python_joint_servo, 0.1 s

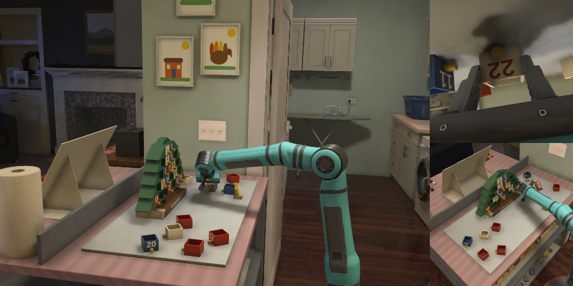R joints 11 4 98 -46 65 83, 718 -274 42, 15 -69 -71, 98 21 0, 50. Base. Camera 71 1576 638, 31 -93 -19, -95 -32 2
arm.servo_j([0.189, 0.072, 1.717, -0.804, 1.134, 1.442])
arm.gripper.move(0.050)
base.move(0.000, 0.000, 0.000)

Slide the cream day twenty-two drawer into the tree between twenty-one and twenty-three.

arm.servo_j([0.188, 0.034, 1.726, -0.774, 1.065, 1.318])
arm.gripper.move(0.044)
